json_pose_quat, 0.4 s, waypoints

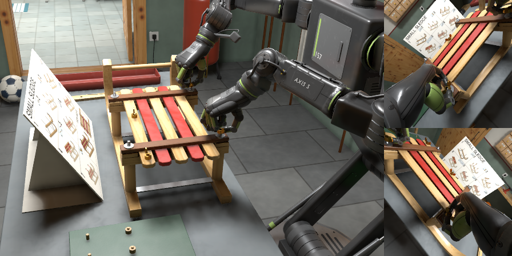R 461 -138 163, 0 0 -100, 94 35 0, 3, tips 18 36 106, 18 62 107, 7 45 62, -10 43 56, -22 42 51. L 463 142 161, -1 0 -100, -94 34 0, 4, tips 18 -32 107, 19 -58 108, 7 -45 63, -10 -43 56, -22 -42 51. Base. Camera 797 1017 703, -25 -83 -49, -96 27 4
{"right": {"position": [0.461, -0.138, 0.163], "rotation": [0.002, 0.570, 0.822, -0.002], "gripper": 0.003, "thumb": [0.018, 0.036, 0.106], "index": [0.018, 0.062, 0.107], "middle": [0.007, 0.045, 0.062], "ring": [-0.010, 0.043, 0.056], "little": [-0.022, 0.042, 0.051]}, "left": {"position": [0.463, 0.142, 0.161], "rotation": [0.003, 0.574, -0.819, -0.001], "gripper": 0.004, "thumb": [0.018, -0.032, 0.107], "index": [0.019, -0.058, 0.108], "middle": [0.007, -0.045, 0.063], "ring": [-0.010, -0.043, 0.056], "little": [-0.022, -0.042, 0.051]}, "base": [0.000, 0.000, 0.000]}

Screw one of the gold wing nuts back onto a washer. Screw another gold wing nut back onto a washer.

{"right": {"position": [0.461, -0.138, 0.160], "rotation": [0.001, 0.570, 0.822, -0.002], "gripper": 0.000, "thumb": [0.019, 0.041, 0.104], "index": [0.019, 0.058, 0.105], "little": [-0.021, 0.041, 0.052]}, "left": {"gripper": 0.000, "thumb": [0.019, -0.039, 0.104], "index": [0.020, -0.050, 0.104], "middle": [0.007, -0.044, 0.064], "ring": [-0.011, -0.042, 0.056], "little": [-0.021, -0.042, 0.051]}}
